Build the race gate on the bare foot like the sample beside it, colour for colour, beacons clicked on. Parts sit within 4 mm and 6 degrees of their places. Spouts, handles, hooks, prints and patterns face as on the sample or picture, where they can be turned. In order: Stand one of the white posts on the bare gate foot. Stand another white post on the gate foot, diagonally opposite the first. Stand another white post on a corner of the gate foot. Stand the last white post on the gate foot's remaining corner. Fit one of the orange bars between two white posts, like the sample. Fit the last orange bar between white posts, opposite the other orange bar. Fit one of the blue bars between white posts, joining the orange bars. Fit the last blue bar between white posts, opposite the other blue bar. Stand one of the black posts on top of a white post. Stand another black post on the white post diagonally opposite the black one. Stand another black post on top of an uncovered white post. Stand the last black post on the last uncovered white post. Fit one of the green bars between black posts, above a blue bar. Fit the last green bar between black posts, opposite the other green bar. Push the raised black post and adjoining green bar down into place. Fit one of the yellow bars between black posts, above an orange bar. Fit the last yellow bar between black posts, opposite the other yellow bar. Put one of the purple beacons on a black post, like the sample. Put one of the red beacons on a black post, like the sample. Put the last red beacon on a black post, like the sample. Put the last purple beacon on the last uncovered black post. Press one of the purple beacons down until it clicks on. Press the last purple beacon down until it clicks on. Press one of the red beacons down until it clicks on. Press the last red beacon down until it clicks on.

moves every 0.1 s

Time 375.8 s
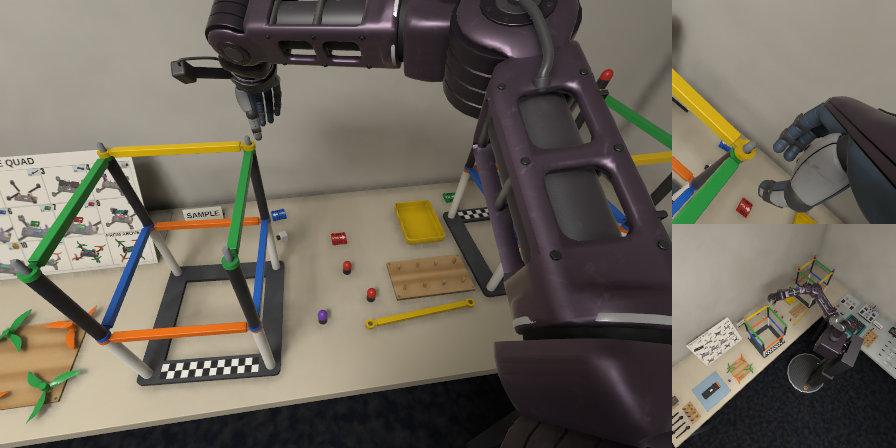C547 R469572373501600500482500598028t512519604i518559606m504560605r489560602l477561592e536524323 E477547

R549528485
R544535483
R539539483
R537543482499499500500
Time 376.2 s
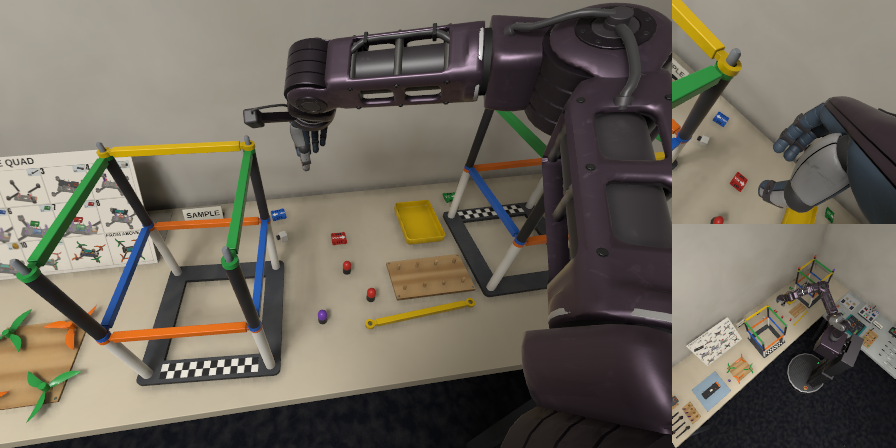C547 R487585367501600500482500598028t512519604i518559606m504560605r489560602l477561592e555530321 E477547

R535544482
R535544482
R536543483
R538543483500499500500
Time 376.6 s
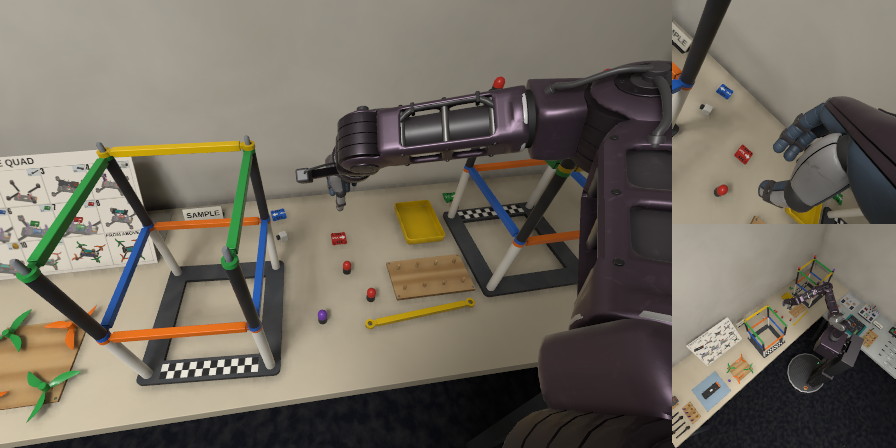C547 R501603361500600500481500598028t512519604i518559606m504560605r489560602l477561592e568540318 E477547

R539542483
R540541483
R540540483
R541539484
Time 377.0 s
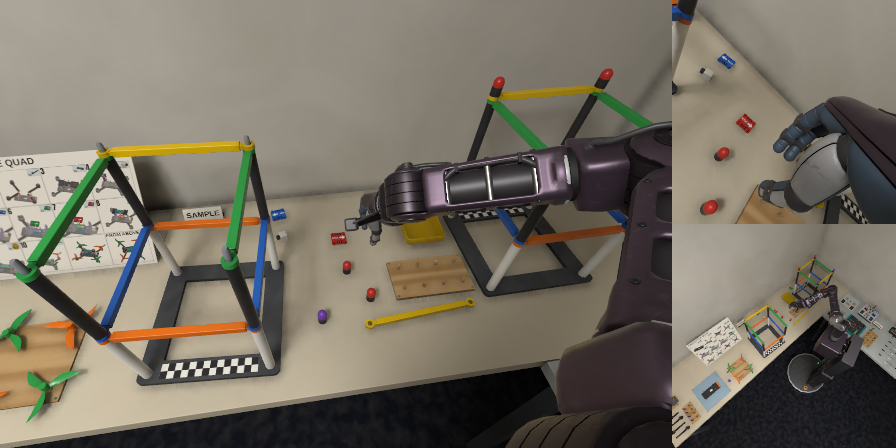C547 R517619354500600500480500598028t512519604i518559606m504560605r489560602l477561592e581549310 E477547

R541539484
R541540484
R539541485500499500500
R536544487
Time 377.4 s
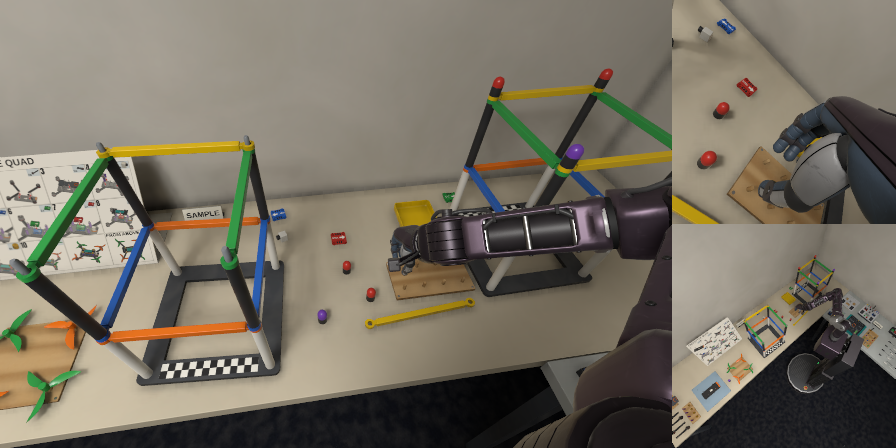C547 R533635349500600500479500598028t512519604i518559606m504560605r489560602l477561592e591556301 E477547

R533547488
R526549490
R520548492
R512542495
